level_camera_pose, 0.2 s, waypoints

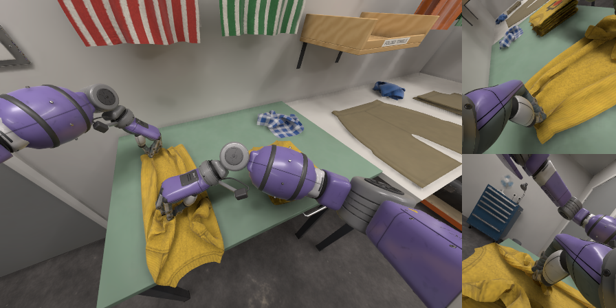R -155 388 172, -44 87 -20, -81 -48 -32, 0, tips 14 38 125, 22 48 125, 5 50 126, -12 46 122. L -296 399 401, -23 97 -10, -87 -25 -42, 0, tips 13 -47 123, 21 -47 125, 4 -52 126, -12 -47 121. Base. Head 0 45. Camera 1230, 0 71 71, 100 0 0
R461597293456587480419452468000t500500500i500500500m500500500r500500500 L426600350477597490413475458000t500500500i500500500m500500500r500500500 B500500500 E500500

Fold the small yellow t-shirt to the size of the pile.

R462599293455587480419450468000t505535482i496478489m500489494 L426601350476597489413474458000t507469482i498520490m501512494r500499501
